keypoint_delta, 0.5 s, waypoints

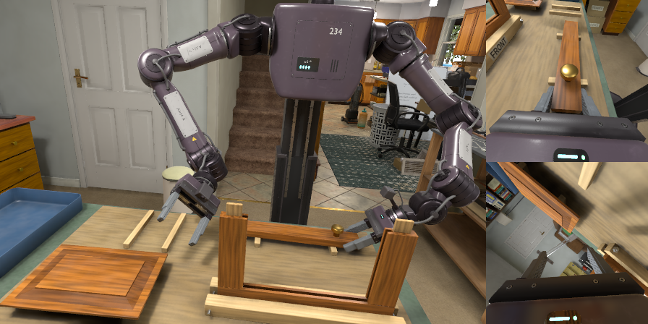R -122 378 552, -27 34 -90, 73 69 4, 80. L 298 461 650, -81 58 11, 13 0 99, 49. Base. Camera 495, 2 36 93, 100 -5 0

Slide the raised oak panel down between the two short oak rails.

R416533526524454489427507517 L500500500498499490501499510 B500500500
